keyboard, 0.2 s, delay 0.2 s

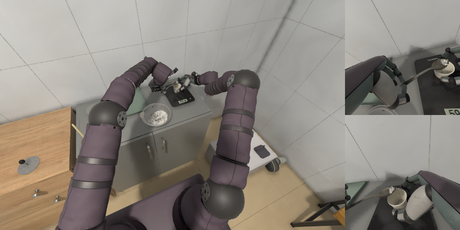R 34 646 771, -73 67 -12, -16 0 99, 40, tips 15 11 140, 24 67 141, 6 66 140, -9 33 67, -22 32 60. L -64 612 683, 20 97 9, 66 -7 -75, 0, tips 17 -31 121, 17 -50 123, 7 -36 69, -9 -35 60, -22 -34 54. Camera 692, 0 77 63, 100 0 0

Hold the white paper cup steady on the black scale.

R> x3
